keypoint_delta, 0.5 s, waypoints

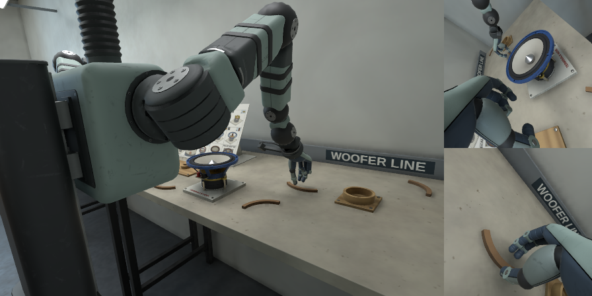R 231 315 788, 0 100 1, 75 -1 66, 22, tips 12 22 104, 20 57 106, 6 57 105, -8 34 56. L -189 180 969, 1 100 1, -92 0 39, 27, tips 13 -12 91, 13 -66 92, 5 -37 62, -9 -34 55. Base. Camera 351, -2 23 97, 100 7 0

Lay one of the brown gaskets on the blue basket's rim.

R500526501502500499501499500t500500500i500500500m500500500r500500500 L500500500496500502505500499t500500500i500500500m500500500r500500500 B500500500
